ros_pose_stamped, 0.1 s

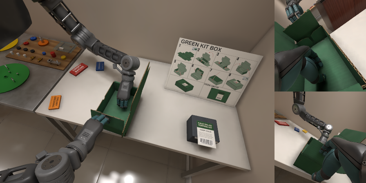R 447 -144 918, 5 40 -92, 12 91 40, 67, tips 15 6 124, 21 89 125, 4 87 125, -12 88 122. L 479 71 818, 1 0 -100, -3 100 0, 24, tips 16 -28 124, 21 -66 125, 4 -67 125, -12 -67 122. Base. Camera 617 -318 1455, -10 60 -79, 97 24 7
right_pose: {position: {x: 0.4465, y: -0.1437, z: 0.9176}, orientation: {x: 0.064, y: 0.976, z: 0.206, w: 0.015}}
right_gripper: {position: 0.0665}
right_thumb: {thumb_x: 0.0149, thumb_y: 0.0063, thumb_z: 0.1243}
right_index: {index_x: 0.0212, index_y: 0.0890, index_z: 0.1254}
right_middle: {middle_x: 0.0036, middle_y: 0.0867, middle_z: 0.1248}
right_ring: {ring_x: -0.0125, ring_y: 0.0878, ring_z: 0.1218}
left_pose: {position: {x: 0.4788, y: 0.0709, z: 0.8175}, orientation: {x: -0.014, y: 1.000, z: 0.002, w: 0.003}}
left_gripper: {position: 0.0240}
left_thumb: {thumb_x: 0.0157, thumb_y: -0.0275, thumb_z: 0.1244}
left_index: {index_x: 0.0209, index_y: -0.0665, index_z: 0.1253}
left_middle: {middle_x: 0.0040, middle_y: -0.0666, middle_z: 0.1251}
left_ring: {ring_x: -0.0122, ring_y: -0.0670, ring_z: 0.1216}
base: {forward: 0.0000, left: 0.0000, turn_left: 0.000}

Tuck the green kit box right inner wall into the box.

right_pose: {position: {x: 0.4639, y: -0.1269, z: 0.8976}, orientation: {x: 0.043, y: 0.962, z: 0.269, w: 0.009}}
right_gripper: {position: 0.0656}
right_thumb: {thumb_x: 0.0149, thumb_y: 0.0073, thumb_z: 0.1243}
right_index: {index_x: 0.0212, index_y: 0.0869, index_z: 0.1254}
right_middle: {middle_x: 0.0046, middle_y: 0.0867, middle_z: 0.1258}
right_ring: {ring_x: -0.0125, ring_y: 0.0868, ring_z: 0.1218}
left_pose: {position: {x: 0.4764, y: 0.0757, z: 0.8042}, orientation: {x: -0.013, y: 1.000, z: 0.009, w: 0.002}}
left_gripper: {position: 0.0288}
left_thumb: {thumb_x: 0.0117, thumb_y: -0.0234, thumb_z: 0.1244}
left_index: {index_x: 0.0203, index_y: -0.0680, index_z: 0.1261}
left_middle: {middle_x: 0.0039, middle_y: -0.0672, middle_z: 0.1252}
base: {forward: -0.0001, left: 0.0000, turn_left: 0.000}
